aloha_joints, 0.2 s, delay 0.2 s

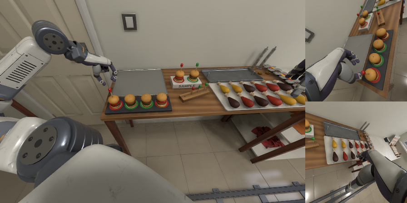R joints 98 34 -67 93 -114 96 -128, 612 -147 264, 0 0 -100, 100 0 0, 96, tips 15 -12 123, 21 106 124, 4 106 125, -13 107 122, -28 104 102. L joints 106 119 -73 131 99 -81 10, 305 456 186, 0 0 -100, -100 7 0, 32, tips 15 -23 124, 24 -70 125, 7 -70 125, -10 -41 63, -21 -39 57. Torso joints 622. Base. Head 38 47. Camera 112 49 473, 54 42 -73, 61 -79 0
[1.845, 2.079, -1.281, 2.292, 1.719, -1.413, 0.173, 0.33, 0.015, -0.023, 0.124, 0.024, -0.070, 0.125, 0.007, -0.070, 0.125, -0.010, -0.041, 0.063, -0.021, -0.039, 0.057, 1.706, 0.599, -1.161, 1.617, -1.984, 1.684, -2.235, 1.00, 0.015, -0.012, 0.123, 0.021, 0.106, 0.124, 0.004, 0.106, 0.125, -0.013, 0.107, 0.122, -0.028, 0.104, 0.102, 0.622, 0.000, 0.000, 0.000, 0.658, 0.819]

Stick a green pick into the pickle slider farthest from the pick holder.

[1.735, 1.759, -1.288, 2.314, 1.541, -1.348, 0.512, 0.33, 0.015, -0.023, 0.124, 0.024, -0.070, 0.125, 0.007, -0.071, 0.125, -0.010, -0.040, 0.066, -0.021, -0.039, 0.059, 1.706, 0.599, -1.161, 1.617, -1.984, 1.684, -2.234, 1.00, 0.015, -0.012, 0.123, 0.021, 0.106, 0.124, 0.004, 0.106, 0.125, -0.013, 0.107, 0.122, -0.028, 0.104, 0.102, 0.622, 0.000, 0.000, 0.000, 0.658, 0.819]
